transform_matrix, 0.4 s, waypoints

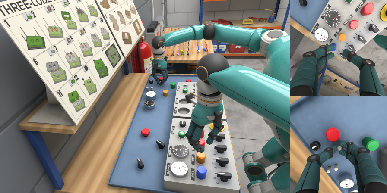R 626 -266 849, 0 0 -100, -94 34 0, 3, tips 0 -11 146, 12 10 147, -12 8 147. L 410 339 988, 0 0 -100, -79 -62 0, 21, tips 0 20 145, 12 -18 147, -12 -19 147. Base. Camera 460 786 1435, 20 -82 -54, -98 -19 -8
right matrix: -0.343 -0.939 0.002 0.626 -0.939 0.343 -0.002 -0.266 0.002 -0.002 -1.000 0.849; gripper: 0.003; thumb: 0.000 -0.011 0.146; index: 0.012 0.010 0.147; middle: -0.012 0.008 0.147
left matrix: 0.617 -0.787 0.004 0.410 -0.787 -0.617 0.002 0.339 0.000 -0.004 -1.000 0.988; gripper: 0.021; thumb: 0.000 0.020 0.145; index: 0.012 -0.018 0.147; middle: -0.012 -0.019 0.147
base: 0.000 0.000 0.000

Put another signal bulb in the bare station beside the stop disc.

right matrix: -0.343 -0.939 0.002 0.617 -0.939 0.343 -0.002 -0.263 0.002 -0.003 -1.000 0.855; gripper: 0.000; thumb: 0.000 -0.006 0.144; index: 0.012 0.006 0.146; middle: -0.012 0.006 0.146
left matrix: 0.617 -0.787 0.003 0.409 -0.787 -0.617 0.002 0.339 0.000 -0.004 -1.000 0.988; thumb: 0.000 0.019 0.146; index: 0.012 -0.019 0.147; middle: -0.012 -0.018 0.147
